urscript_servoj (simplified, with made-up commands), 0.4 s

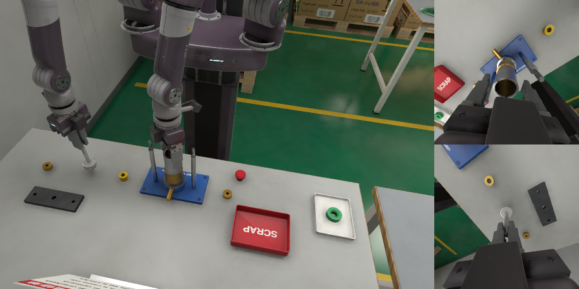R joints 15 38 30 98 2 14 -88, 403 -283 964, -1 1 -100, 95 -32 -2, 11. L joints -30 42 23 95 -1 19 -19, 398 -7 974, 0 0 -100, -77 -64 0, 70. Torso joints 868. Base. Camera 935 196 1596, -69 -10 -71, -18 98 5
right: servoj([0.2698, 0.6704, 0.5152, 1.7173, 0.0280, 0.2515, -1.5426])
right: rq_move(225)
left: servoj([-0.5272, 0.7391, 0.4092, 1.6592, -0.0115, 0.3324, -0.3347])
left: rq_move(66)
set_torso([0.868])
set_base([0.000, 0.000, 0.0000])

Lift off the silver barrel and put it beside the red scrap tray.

right: servoj([0.2776, 0.8050, 0.4812, 1.6903, 0.0086, 0.1733, -1.5142])
right: rq_move(255)
left: servoj([-0.5275, 0.7261, 0.4453, 1.6342, -0.0119, 0.3347, -0.3345])
set_torso([0.871])
set_base([0.000, 0.000, 0.0001])
